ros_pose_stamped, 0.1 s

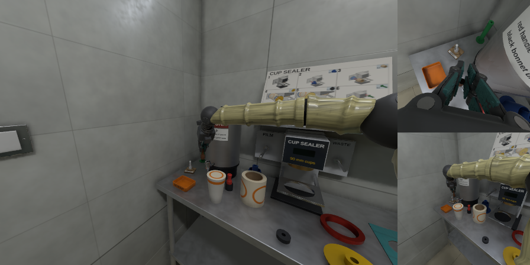R 853 108 234, 55 22 -81, 38 -93 0, 11. Base. Camera 142 14 477, 96 16 -22, 16 -99 0
pose: {position: {x: 0.8527, y: 0.1084, z: 0.2341}, orientation: {x: -0.933, y: -0.183, z: -0.305, w: 0.059}}
gripper: {position: 0.0108}
base: {forward: 0.0000, left: 0.0000, turn_left: 0.000}

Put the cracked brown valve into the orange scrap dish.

pose: {position: {x: 0.8492, y: 0.1213, z: 0.2274}, orientation: {x: -0.931, y: -0.190, z: -0.305, w: 0.061}}
gripper: {position: 0.0075}
base: {forward: 0.0003, left: 0.0000, turn_left: 0.000}
